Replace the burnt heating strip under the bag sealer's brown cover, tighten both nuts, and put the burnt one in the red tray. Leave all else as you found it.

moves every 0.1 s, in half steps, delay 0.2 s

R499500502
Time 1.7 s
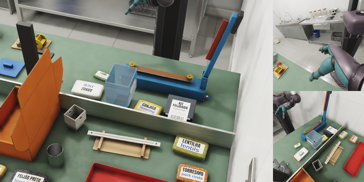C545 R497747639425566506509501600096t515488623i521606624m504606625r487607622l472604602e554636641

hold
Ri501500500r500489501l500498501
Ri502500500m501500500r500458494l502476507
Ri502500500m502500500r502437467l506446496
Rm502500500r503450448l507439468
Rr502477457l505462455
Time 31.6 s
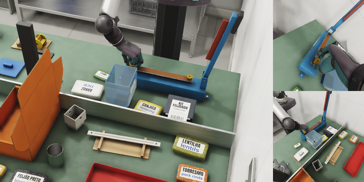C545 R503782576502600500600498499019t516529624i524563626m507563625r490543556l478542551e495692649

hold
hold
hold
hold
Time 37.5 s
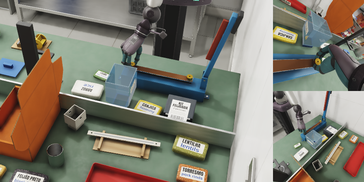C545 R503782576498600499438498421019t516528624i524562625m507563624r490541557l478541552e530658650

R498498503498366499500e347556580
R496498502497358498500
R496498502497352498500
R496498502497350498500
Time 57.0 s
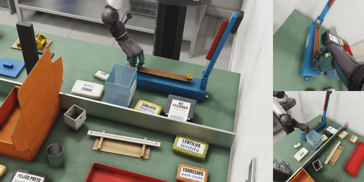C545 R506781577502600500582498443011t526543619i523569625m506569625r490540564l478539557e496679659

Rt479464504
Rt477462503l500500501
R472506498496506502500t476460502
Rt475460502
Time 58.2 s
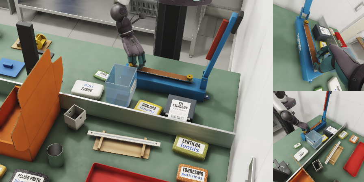C545 R504782577500600499540499409044t504510624i523569625m506570625r490540566l478539559e501669663

R498498503497632501500t517521503
R498496503498618503500t518525503
R496496502498602503500t511517500e656464419
R494494501498588503500t505508500e659478421
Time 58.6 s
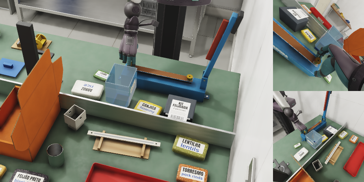C545 R503783577501600500474500403038t510516625i523569625m506570625r490540566l478539559e517660656

R496492499498580503500e656492429
R495490497498580503500t501502500m500499500e624502444
R497490498498590503500e580510460
R498494499499600502500e541518467
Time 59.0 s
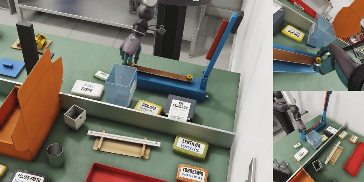C545 R503782577499600499435499424031t515524625i523569625m506570625r490540566l478539559e539658646

R499500504500614500500
R502502504501628498500
R504504505501638498500
R504502505502644497500
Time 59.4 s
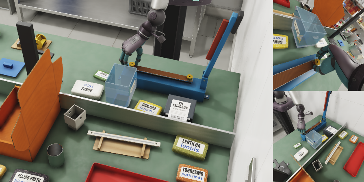C545 R502781576498600498405497469031t515524625i523569625m506569625r490540566l478539559e545661641

R507502504502634497500
R505500503501618498500e492570444
R505500503503586499500
hold
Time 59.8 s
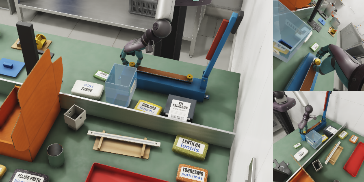C545 R503782576498600500407499538030t515524624i523569625m506569625r490540566l478539559e544670632

hold
R501500503500508500500
hold
hold
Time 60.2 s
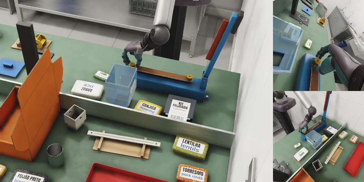C545 R503782577498600501418498557030t515525624i523569625m506569625r490540566l478539559e543674629

Rt500502500i500499500m500497500
Rt500505500i500496500m500495500
Rm500495500
Rt500505500i500496500m500495500
Rt500499500i500496500m500499500
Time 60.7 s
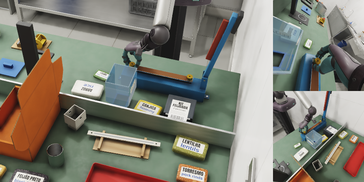C545 R503782577498600501418498557023t515527625i523566625m506565626r490540566l478539559e543674629

Ri500496500
Rt500503499i500501500m500498499
Rt501509498i500500499m500496498r500500499l501500499
Rt501511497i500498499m500495498r500500497l501500497
R499498502500482500500t500510498
R499498502500456500500i499497499r500500497
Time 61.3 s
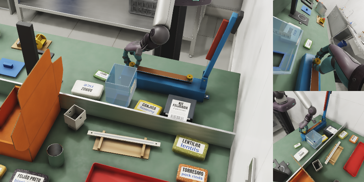C545 R503782577498600501418498557021t515528624i524565625m507564625r490540565l479539559e543674629

R499498502500422500500i499497499r500500497l500500498
R499498502500392500500m500495498l501501498
R499498502500370500500t499511497i500496499m500494498r500500497l501501498e508432556
R499498504500360500500t498512496r500500497l500501498
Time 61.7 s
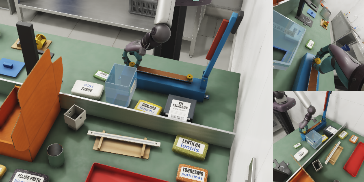C545 R503782576498600501407498537020t517528625i523564625m506564625r490540561l479539555e544669633

R499498504500362500500l500500498
R501498506500372500500t495512497r499501498l500500498
R500498507500382500500t493511497m500494498l500501498e509472530
R501500510500400500500e488480525
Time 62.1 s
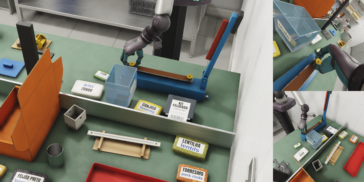C545 R503782576498600499405498468017t521530624i523561624m507563625r491540558l479540553e544660641

R498500513503416499500t491510497r500501499e446486534
R497500515503430499500e404492546
R493500514503436499500t489506498r500501499
R492498512500434500500t494505498r500501499
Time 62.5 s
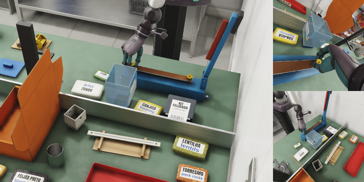C545 R504782575498600498434498425013t522534623i523561624m507564625r490541557l478541551e539658645

R491498511498420499500
R490498508498404499500
R491498503498386499500
R491496503498370499500e354572573
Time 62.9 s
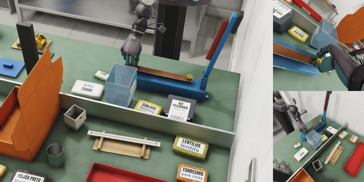C545 R504782576499600499465499406012t524536623i523562624m507565626r490542556l478542551e519660656

R488494504497362501500
R485494504496356499500
R482494505496368499500t492502500i500499500
R481496504498384499500m499495498
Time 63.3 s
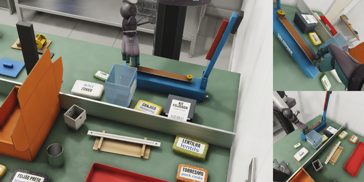C545 R505782576500600500531500405007t525540621i523561624m507562625r490542556l478541551e500670664

R482492502498416499500i500498500m499495498
R481488499m499494498
R482486498t490498501
Ri500499500
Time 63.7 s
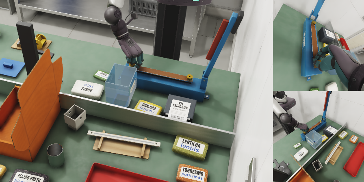C545 R505782577502600499578498438000t527545620i523559624m506561625r490542556l478541551e493680662

Rm500493498
Rt490496502i500498500
Rt490497502
Ri499498500m500492497
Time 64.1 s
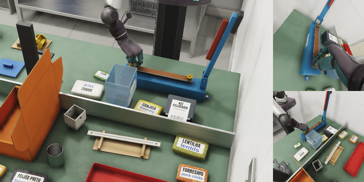C545 R505781577502600500582498443000t526547620i523559624m506561626r490542556l478541551e493681662

Rt492497502
R486500496t491494502i500499499m500494497r500500501l500500501
R486506496t490486503i501505500m500500498r500498503
Rt489479504i501510501m500506499r500498506l501498504
R486506496t489477505i500510501m500507499l501498507
R485506497t487474506m500507501
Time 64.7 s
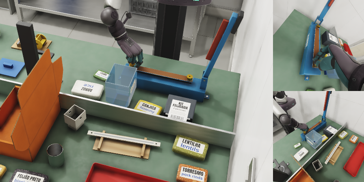C545 R505781577502600500582498443002t526546619i524563625m506563625r490541559l478541553e493681661

Rt484471505m500503500r500500502
Rt482467505r500500502l500500502
Rt480464505r500500502
Rt478462504r500500502
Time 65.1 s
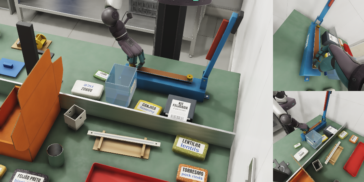C545 R506781577503600500582498443013t525542619i523569625m506569625r490540563l479539559e493681661

Rt476460502r500500502
R472508498498504503500t475459501
R471508497498506503500t474459500
Rt474459500
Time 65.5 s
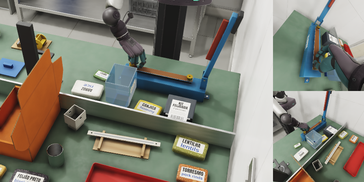C545 R507781577503600500582498443016t522538621i523569625m506569625r490540566l479539560e493680661

R466510497498522503500t474459499
R466510497498546503500t474459499
R466510497498582503500
R465510498499612504500t476458499
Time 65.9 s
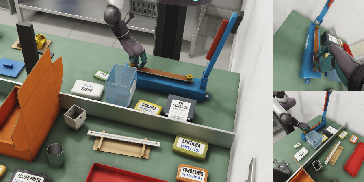C545 R508780577503600500578498437019t520535622i523569625m506569625r490540566l479539560e494679662

R466510501499632504500t475460498
R465512505501644503500
R474508507497642501500t484477496
R498500503497634501500t511516502
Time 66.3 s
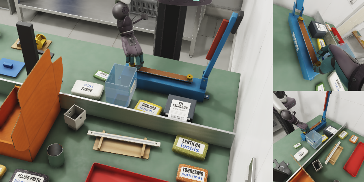C545 R503782577500600500528500404053t499501623i523569625m506569625r490540566l479539560e501669664

R499496502498622503500t517525503e656442419
R497494501498604503500t515522502
R494494501498588503500t507512500
R495494504499576502500t503505500
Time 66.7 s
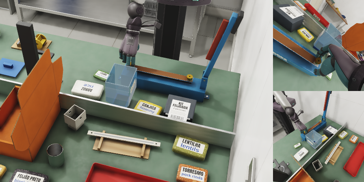C545 R503783577500600499465499406035t512519625i523569625m506569625r490540566l479539560e521659654

R496494502499570502500e647498435
R497492498498576503500e604504452
R498492496498586503500e547512469
R499498502499600502500
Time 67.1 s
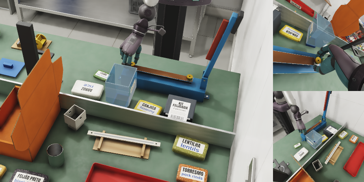C545 R503782577499600499432499426030t515524625i523569625m506569625r490540566l479539560e541658645

R499502504501614498500
R503502507502628497500
R504502505502638497500
R506502506501642498500
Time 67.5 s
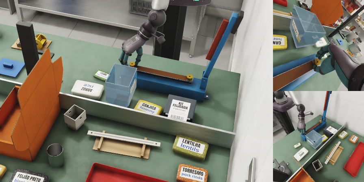C545 R502782576498600498404497473031t515523625i523569625m506569625r490540566l479539560e543661640

R507502504503632499500t501502499
R505500503503612499500
R503500502503578499500
Rt500499500
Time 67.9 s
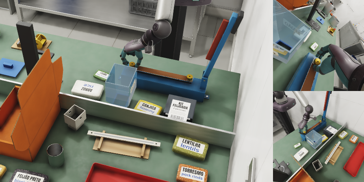C545 R503782577498600500409498541029t515525624i523569625m506569625r490540566l479539560e542671632

R501498503500520500500
hold
hold
hold
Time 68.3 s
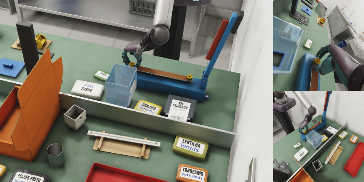C545 R503782577498600501418498557030t515524624i523569625m506569625r490540566l479539560e541674630

Rt500503500i500496500m500496500
hold
Rt500503500i500496500m500496500
Rt500503500i500496500m500496500
Ri500496500m500496500
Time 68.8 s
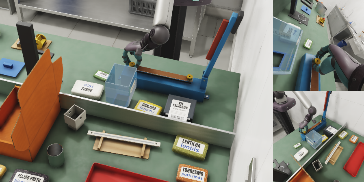C545 R503782577498600501418498558024t515527624i523566625m506566625r490540566l479539560e541674630

Rt500498500i500498500m499500500
Rt500503499m500499499
Rt500508498i500497499m500497498r500500497l500500498
R500500500500496500500t501510498i499496498m500496498
R499500502500476500500m500496499r500500497l501500497e510488507
R499498502500450500500i499495499m500496499r500500497
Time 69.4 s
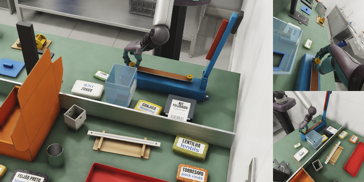C545 R503782577498600501418498557020t515528624i524564625m506564625r490540564l479539558e541674630

R499498502500416500500r500500497l501501498
R499498502500388500500t499509498m500496499r500500497l500500498
R499498502500368500500t498510498r500500497l500500498
R501498503500358500500l500500498e501436559
